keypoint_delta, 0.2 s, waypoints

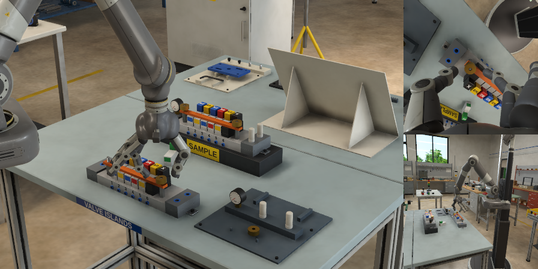R -128 827 1577, 0 100 0, -100 0 3, 56, tips 0 -41 176, 30 124 157, 0 38 178, -30 125 156. Base. Camera 938, -1 42 91, 100 2 0

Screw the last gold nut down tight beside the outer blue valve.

R516483489504500498495500503t500499500i500500500m500500500r500499500 B500500500
